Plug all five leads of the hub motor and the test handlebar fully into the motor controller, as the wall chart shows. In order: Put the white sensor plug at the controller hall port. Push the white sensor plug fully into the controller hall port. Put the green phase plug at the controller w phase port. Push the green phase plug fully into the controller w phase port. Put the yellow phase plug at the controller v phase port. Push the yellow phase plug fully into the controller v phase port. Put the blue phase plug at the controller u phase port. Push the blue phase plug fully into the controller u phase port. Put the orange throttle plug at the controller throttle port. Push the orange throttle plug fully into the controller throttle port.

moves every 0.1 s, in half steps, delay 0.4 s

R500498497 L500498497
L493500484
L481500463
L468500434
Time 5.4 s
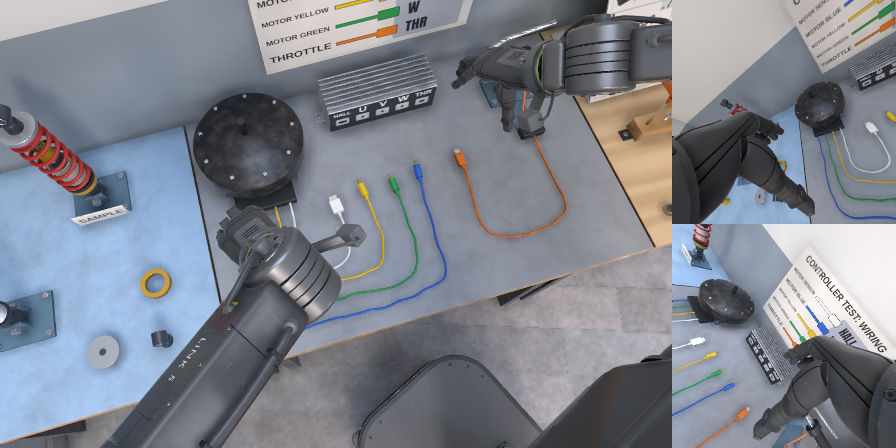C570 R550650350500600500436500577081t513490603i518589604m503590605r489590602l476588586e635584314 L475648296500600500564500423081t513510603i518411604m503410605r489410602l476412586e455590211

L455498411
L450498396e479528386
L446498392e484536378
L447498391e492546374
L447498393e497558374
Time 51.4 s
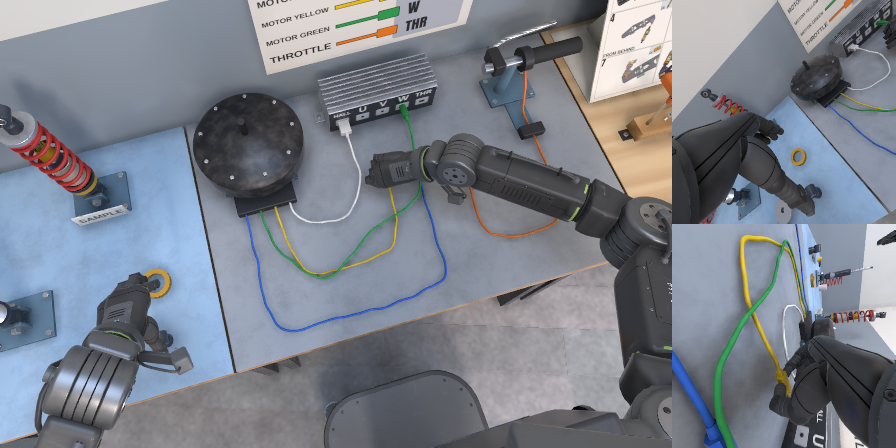C570 R517717359479580556406500466004t515527590i515549591m505538554r492535549l482534544e611674307 L433668277500600500528500404081t513510603i518411604m503410605r489410602l476412586e414650188

R527502567i501494497r500501498l500501499
R524502552t501507497i501493496
R514502536
R506500521
hold
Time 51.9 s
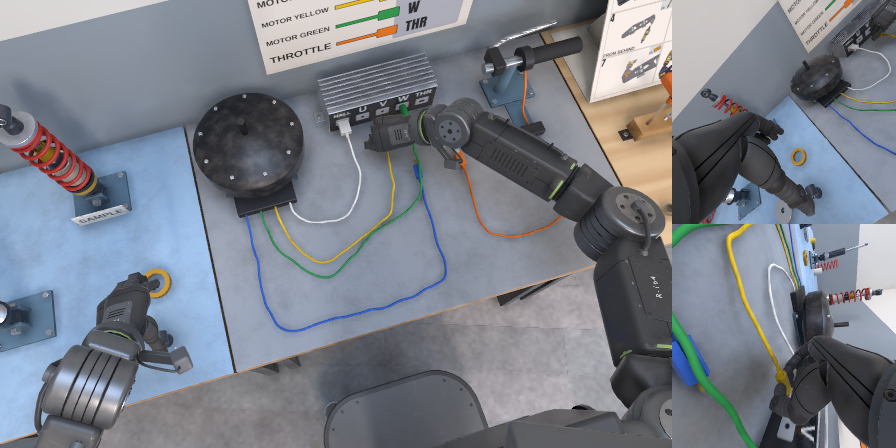C570 R519717378481581555404498470004t514527590i515549592m505537553r491536548l482535543e600673310 L433668277500600500528500404081t513510603i518411604m503410605r489410602l476412586e414650188

hold
hold
hold
R500500503
R498500507497500500500
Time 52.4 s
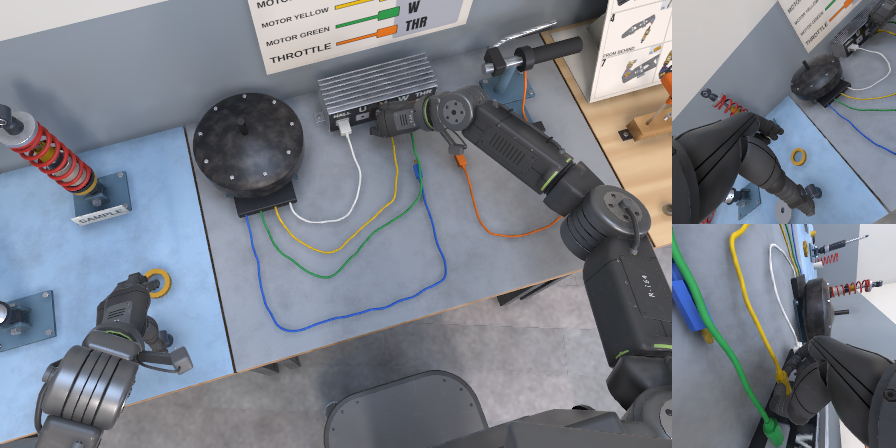C570 R520717383481581555404498471004t515527590i515548592m505537553r492536547l482535543e597673310 L433668277500600500528500404081t513510603i518411604m503410605r489410602l476412586e414650188

R498500510
R500500508
R501498507
R501498504
hold
R501498501
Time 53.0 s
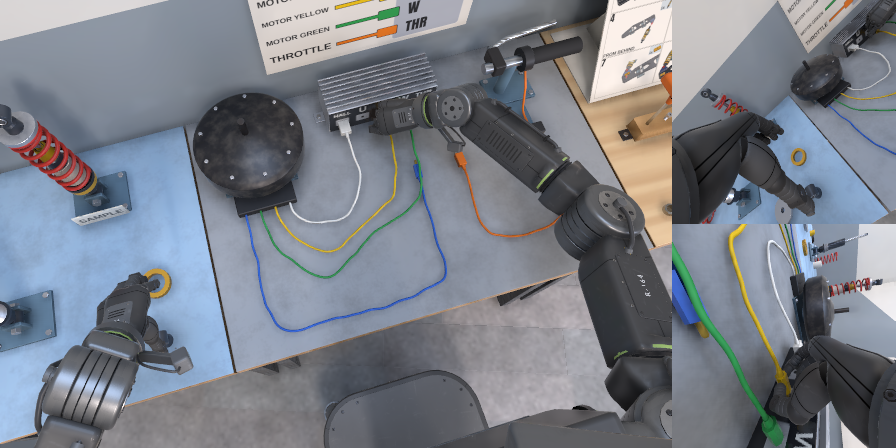C570 R520718384481582554404497471004t515527590i515548592m505537553r492536547l482535543e594672311 L433668277500600500528500404081t513510603i518411604m503410605r489410602l476412586e414650188

hold
hold
R501498501
R501498504t500513494i502489493m500500501r500500501
R501498507t502520489i504482488l501499501
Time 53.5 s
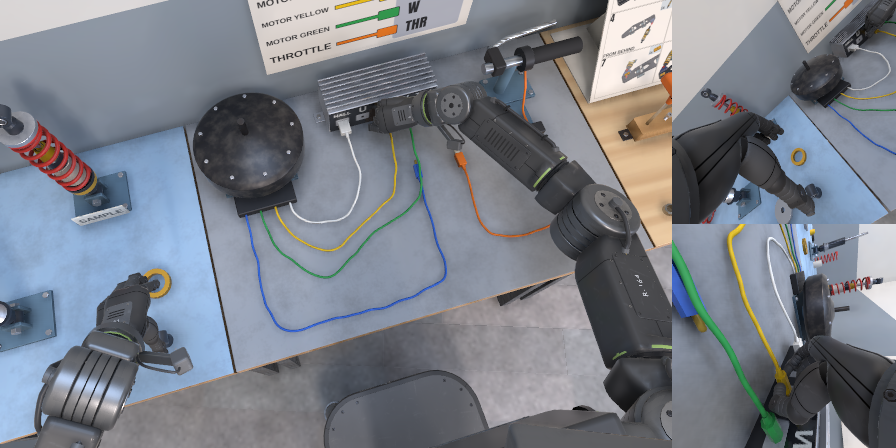C570 R520717385481582554404497471004t515527590i515548591m505537553r492536547l482535543e593672311 L433668277500600500528500404081t513510603i518411604m503410605r489410602l476412586e414650188

Rt502522486i504480485l500499500
R500498506t502523486i502480485m500500499r499500499
R501498507l500500499
hold
Rt503523485
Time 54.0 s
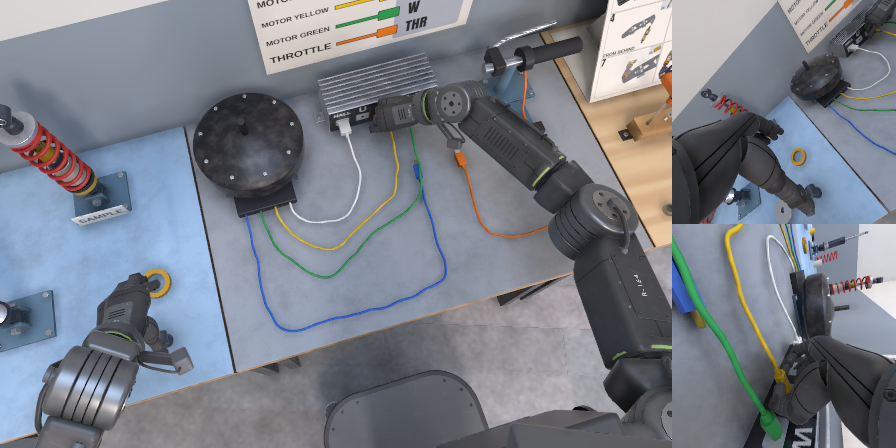C570 R520717386481582554404497471003t515527590i516548592m505537554r492536548l482535544e592672311 L433668277500600500528500404081t513510603i518411604m503410605r489410602l476412586e414650188

R501498504
hold
hold
R503498503t501518490i503483489
R504498502t500507497i501494497
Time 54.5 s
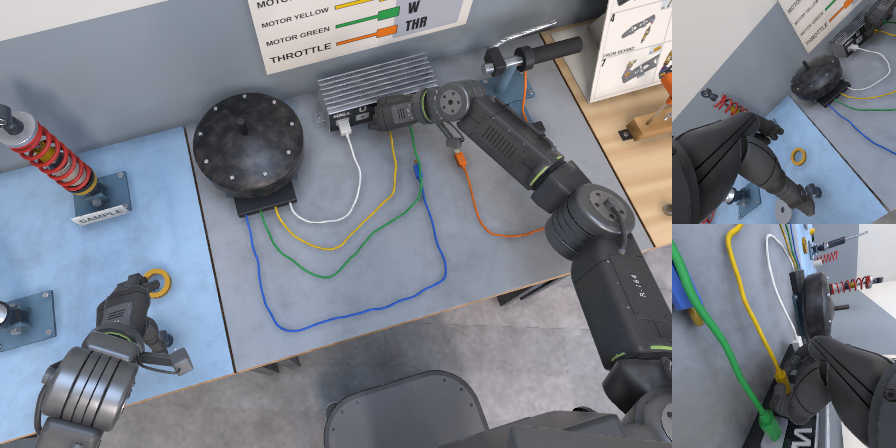C570 R520717386481582554404497471003t515527591i516548592m505537553r491536547l482535543e591672311 L433668276500600500528500404081t513510603i518411604m503410605r489410602l476412586e414650188

R504498499t500499500i500501500
Rt500498500
R504498496t500497500i500502500
R504496493503500500500t500497500i500502500
R508496485510500502500t500497500i500503500
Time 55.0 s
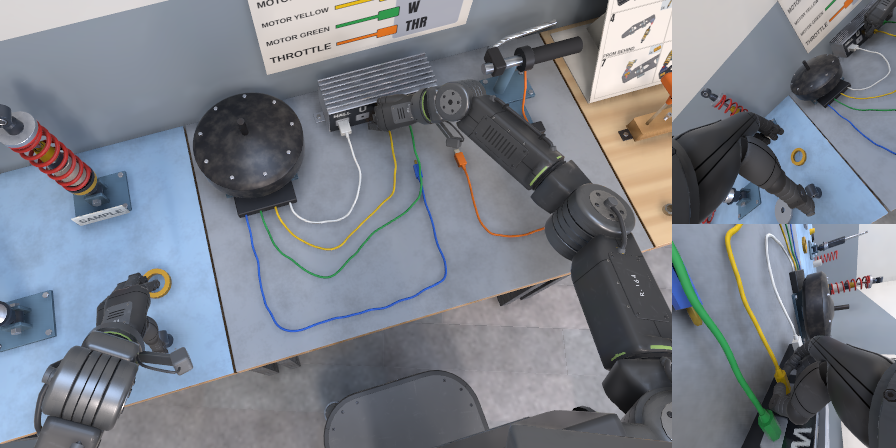C570 R520717386481582554404497471004t515527591i516549592m505537553r491536547l482535543e591672311 L433668277500600500528500404081t513510603i518411604m503410605r489410602l476412586e414650188

R511498473520500504500t500496501
R514500468525500504500
R511502468524500505500t500501500i500497500m500499510r501498509l501498508
R506500478518500505500t500505500i500496500
R502500490
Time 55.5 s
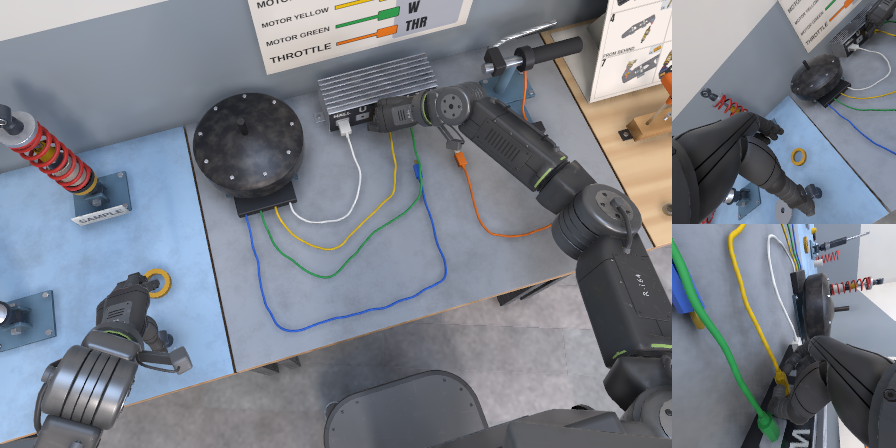C570 R520717384481579559404499471009t515524590i516553592m505537553r491536547l482535543e596673310 L433668277500600500528500404081t513510603i518411604m503410605r489410602l476412586e414650188

R500498500t500504500
R498498507t500503500
R498500510
R497500514t500500499i500498499
R498498515t500503498i500495498m500500498r500500498l500500498
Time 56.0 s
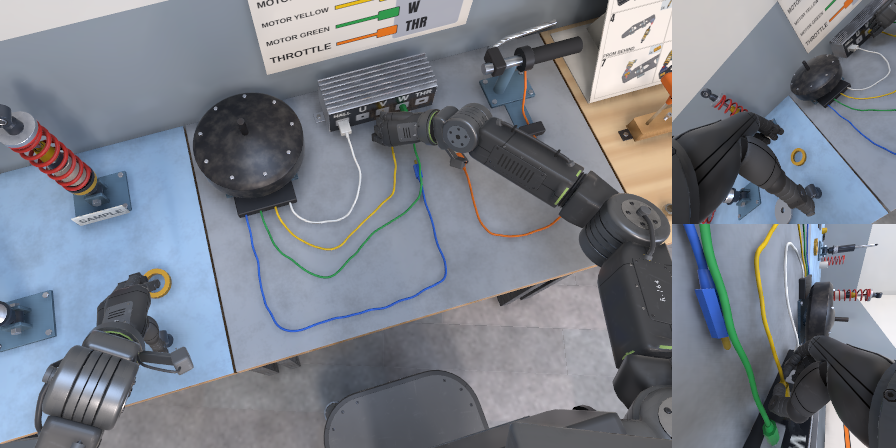C570 R521717381480570568404500471003t515527591i516549592m505536563r492534556l482533550e604675308 L433668277500600500528500404081t513510603i518411604m503410605r489410602l476412586e414650188

R498498518t498501500i499500500m500500499r499500500l500500499
R498498521500500500500t498500500i500500501
R498500524t498502499i500498500m500500499r500500499l500500499
Rt499503499i501497499m500500497r500500497l501500498
R501500516
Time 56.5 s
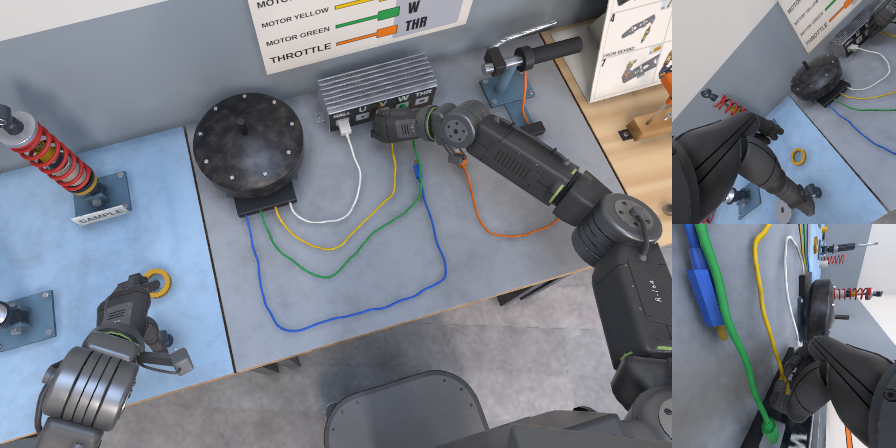C570 R521717383479571568404500471000t517530589i516546590m506536561r492534555l482533549e601676308 L433668276500600500528500404081t513510603i518411604m503410605r489410602l476412586e414650188

Rm500500497r500500498l501500498
Rt498503500m500500497r500500498l500500498
hold
R501500513t498504500i500497501m500500497r500500498l500500498
R503500506r500500498
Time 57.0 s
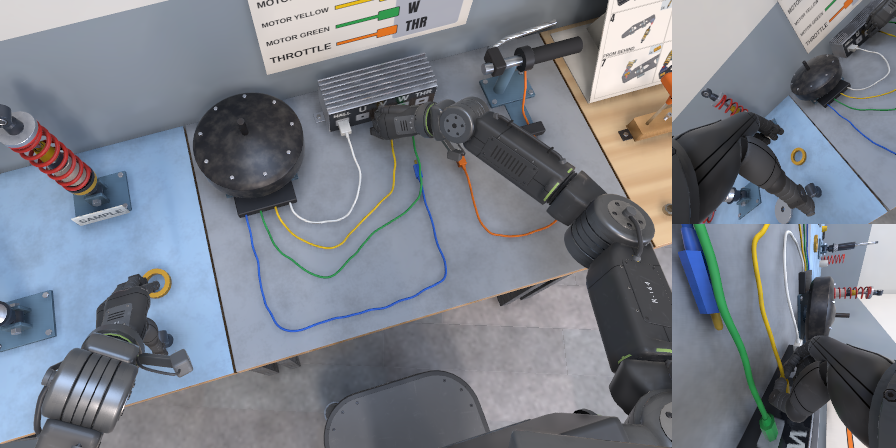C570 R520717384479571568404500470000t518531588i517545588m506536557r492534552l483533547e599676309 L433668276500600500528500404081t513510603i518411604m503410605r489410602l476412586e414650188

R504500499m500500498r500500498l500501498
R505500490m500501498r500501498
R506496483t498503499e523492501
R508482479t498500500i499501501m500500501r500500501l500500501
R512462472t498495501i498507501m500499506r500500503l501498502
R524442453494504500500t499491502i498510501m500499507l500499504
R538436432490510498500m500499506r500500506
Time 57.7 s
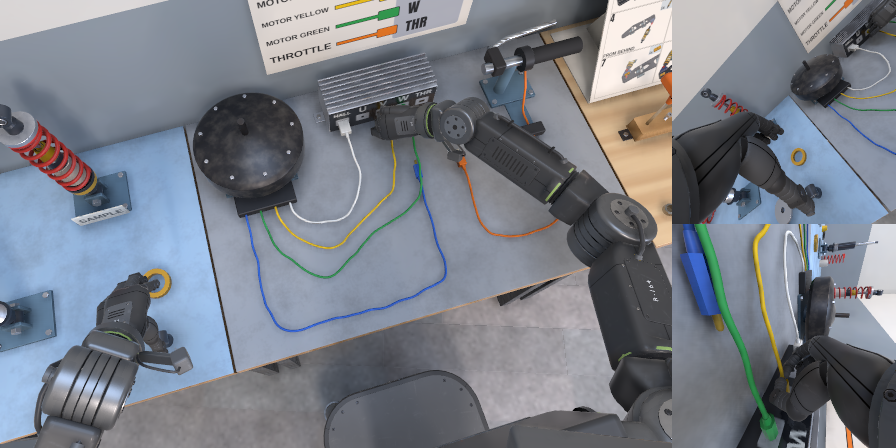C570 R520717384479570568404500471000t517532589i517545590m506537553r492534549l482534544e601675309 L433668277500600500528500404081t513510603i518411604m503410605r489410602l476412586e414650188

R550448415487514498500t500495500m500500504l500500502
R556470404486514497500i500502500r500499502l500500501
R556496407486514497500r500500501l501500501
R550520415487514498500l500500501
R536536439487512498500l500500501
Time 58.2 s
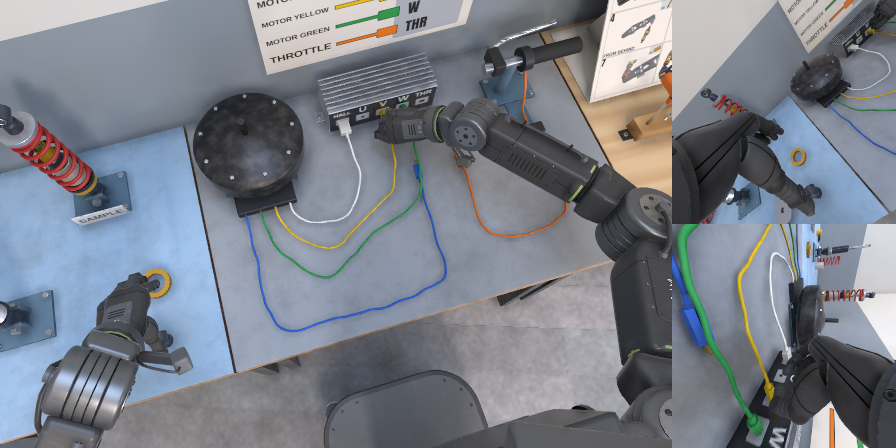C570 R525708375482573566403500474009t514524591i515555592m506536561r492534554l482532548e615669307 L433668277500600500528500404081t513510603i518411604m503410605r489410602l476412586e414650188

R523542463490508498500l500500501
R511530482
hold
R502504496
hold
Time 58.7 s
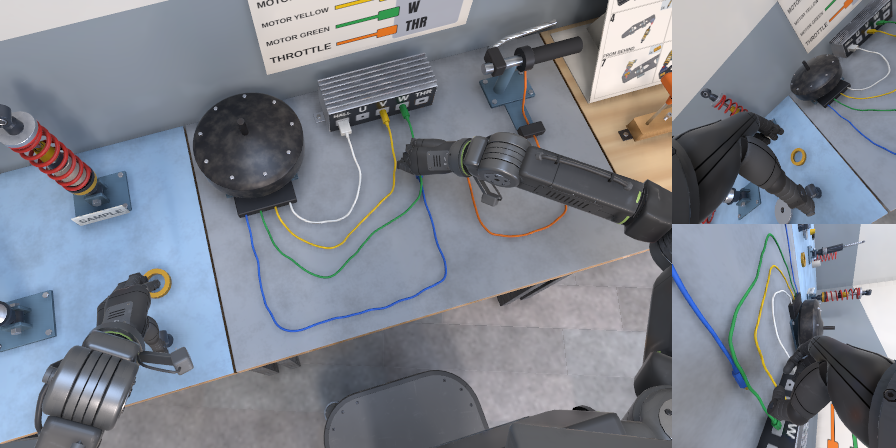C570 R535710357490579561401500485011t515523590i515556592m506536562r492534556l482532549e628670301 L433668277500600500528500404081t513510603i518411604m503410605r489410602l476412586e414650188

hold
R508498468500498500500t500502500i500497500
R515500437500496500500t500502499i500497499r500500499
R518508417500494500500t500502500i500498500r499500500
R517518421500494500500i500498499
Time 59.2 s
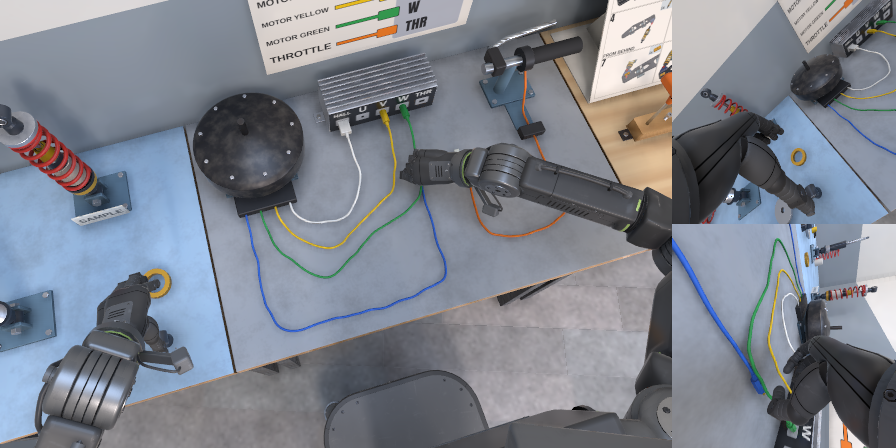C570 R536713356491580560401500486011t515523590i515556592m506536562r492534556l482532550e628670301 L433668277500600500528500404081t513510603i518411604m503410605r489410602l476412586e414650188

R510530447t500504499i501496499m500500498r500500498l500501499
R505536473t500499500i500499500m500501500r501500500l500500501
R502540490t500500501i500501501
R502538496t500500501i500498501r500500501
R501530499t500504500i500496500
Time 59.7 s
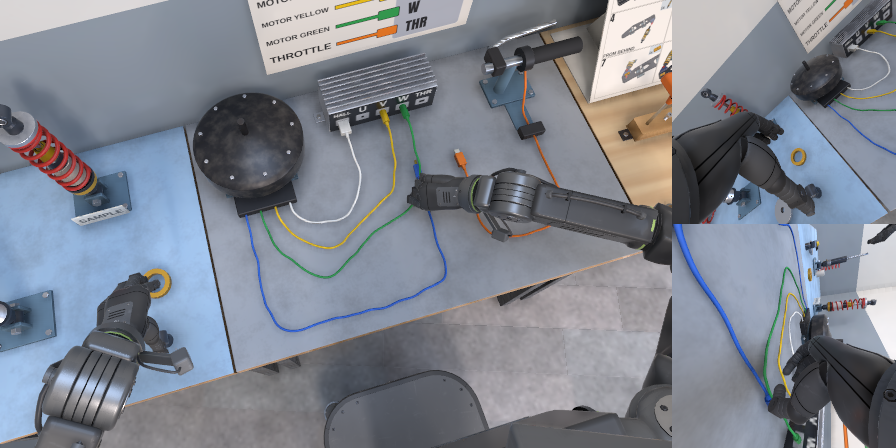C570 R539715342489579560402500482006t515526590i515552591m506536562r491534555l482533549e635672295 L433668276500600500528500404081t513510603i518411604m503410605r489410602l476412586e414650188

R501518499t500505500i501495500
Ri501495500
R501502499t500503500i501495500
Rt500503500i500495500
Rt500504500
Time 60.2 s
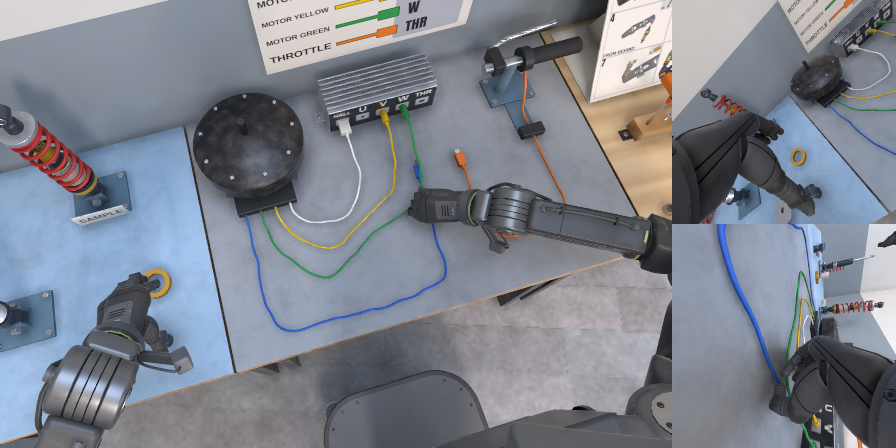C570 R539723341489580559402500482002t515529590i515549592m506537562r492534555l482532550e634675294 L433668277500600500528500404081t513510603i518411604m503410605r489410602l476412586e414650188

Rt500504500i501496499
R503502500t500505500i501495499
Rt500503499i500497499
Rt500503498i500496498l500501499
Rt501506496i501494496m500500498r500500498l501500498
R503502500t501509495i502492495m500500497l501500498
R511492500r500500497l501500498
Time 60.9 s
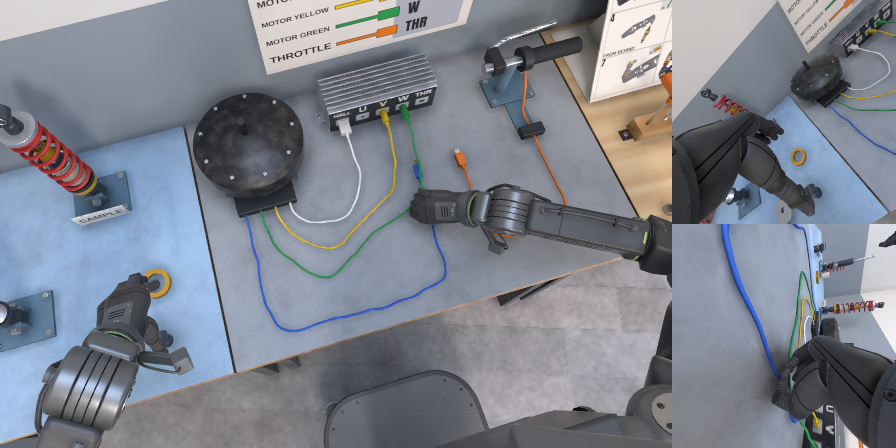C570 R539723340489580559402500482000t514533592i516544593m506537562r492534555l482532550e634675294 L433668276500600500528500404081t513510603i518411604m503410605r489410602l476412586e414650188

R520484501m500500497l501500498e514478498
R537478504r500500498l501500498
R548482505t500506497i501494497m500500497r500500498l500500498
R556492508t500504498i501496498r500500498l500500498
R555502506m500500498l500501499
R542512504r500501499
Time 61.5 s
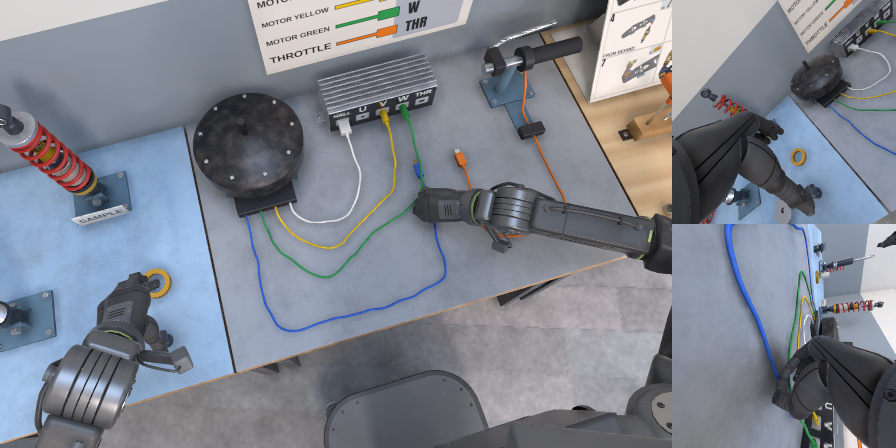C570 R542721341489580559402500482000t515533591i516544592m506537558r492534552l483533547e637672293 L433668277500600500528500404081t513510603i518411604m503410605r489410602l476412586e414650188

R530516502l500501500
R517512501t500501498i500499498m500500502r500501501l500500501
R508504500t500495499i499507499m499500505r500499502l500500502
R501492499t500491500i499511499m499499506r500498503l500500503
R499482501t500491501i499511500m500500505r500499503
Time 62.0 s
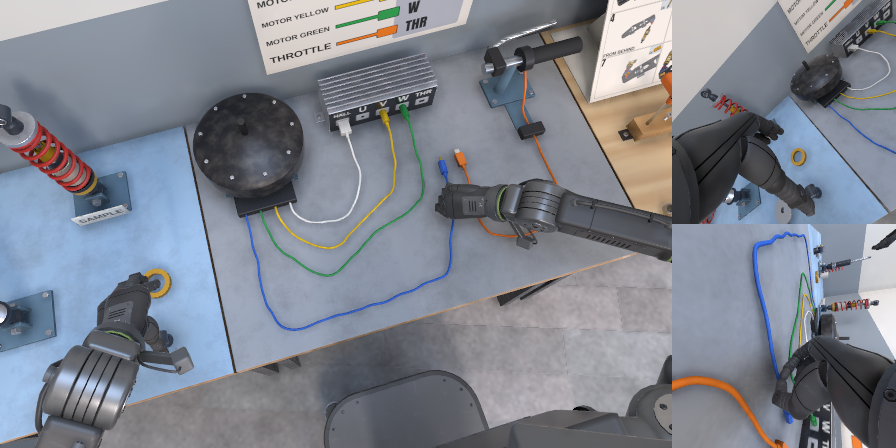C570 R552722342489580559402500482000t515532591i516544592m506537555r492534550l482534545e643668289 L433668277500600500528500404081t513510603i518411604m503410605r489410602l476412586e414650188

R494462520500494500500t500494500i499506500m500500502
R489446543500490500500m500500501l500500501
R478450570500484500500r500500501
R475466581500482500500
R478482561r500501501l500499501
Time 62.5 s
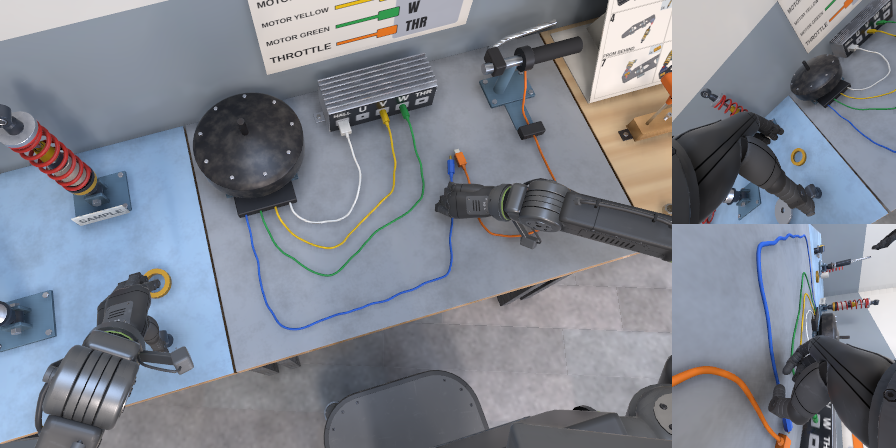C570 R552720343489580559402500481010t515523591i515556591m505537562r492533554l482534548e643667289 L433668277500600500528500404081t513510603i518411604m503410605r489410602l476412586e414650188

R490490531
R498496507501498501500
hold
hold
hold
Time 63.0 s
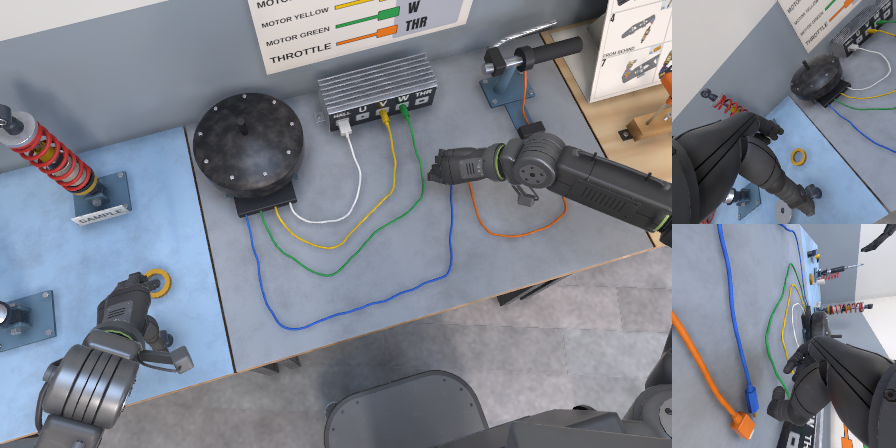C570 R548713357483580557404500472011t515523591i514556591m505537562r492534555l482533550e636665297 L433668277500600500528500404081t513510603i518411604m503410605r489410602l476412586e414650188

hold
hold
R506502497500510500500
R510506496500518500500
R512508495500526500500
